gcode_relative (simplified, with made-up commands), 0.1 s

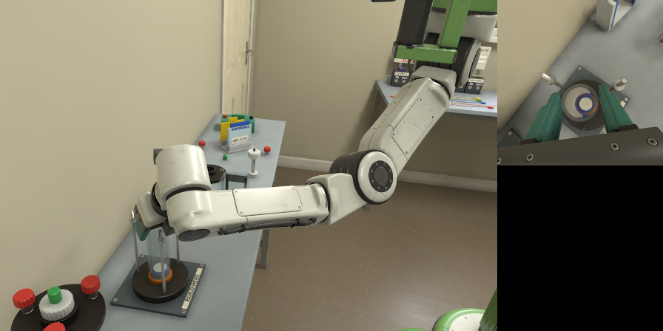R 855 387 156, 44 -36 -82, -64 -77 0, 51. Base. Camera 546 929 619, 20 -86 -46, -97 -25 5

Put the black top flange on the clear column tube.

G91 G1 X-0.8 Y-0.2 Z17.4 A0.0 B0.1 C0.5 S59.1
